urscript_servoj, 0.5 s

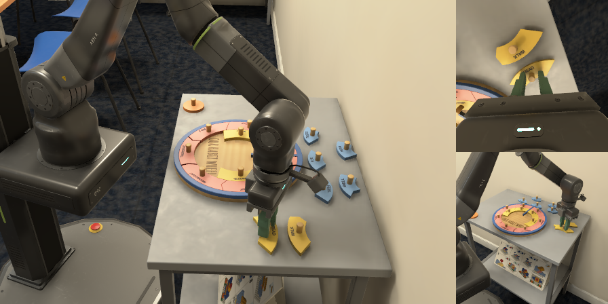R joints 6 47 77 0 56 0, 600 -123 24, 0 0 -100, -10 -99 0, 25. Torso joints 361. Camera 747 -783 681, -27 77 -59, 94 34 2
servoj([0.1064, 0.8165, 1.3518, -0.0008, 0.9736, -0.0050])
rq_move(196)
set_torso([0.361])

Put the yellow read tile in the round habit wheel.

servoj([0.1066, 0.8165, 1.3509, -0.0005, 0.9758, -0.0054])
rq_move(236)
